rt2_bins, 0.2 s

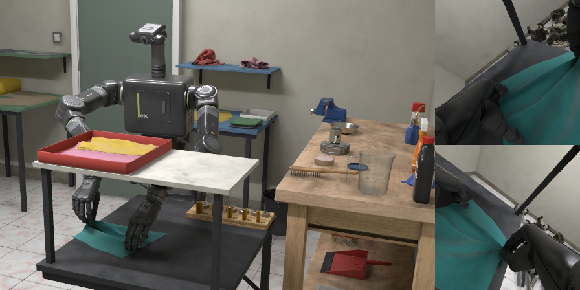R 662 -22 51, 3 9 -100, 100 -6 3, 0, tips 17 45 121, 19 59 126, 3 58 126, -13 51 121, -27 53 109. L 706 160 15, 0 -10 -99, -98 21 -2, 96, tips 15 9 124, 22 -102 125, 4 -102 125, -13 -102 122, -28 -102 104. Base. Camera 2230 745 767, -95 -20 -25, -22 98 3

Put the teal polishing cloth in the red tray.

0 128 128 128 128 128 128 255 128 128 128 128 128 128 128 128 128 128 128 128 128 128 128 128 129 128 128 128 128 5 128 128 128 128 128 128 128 128 128 128 128 128 128 128 128 128 128 128
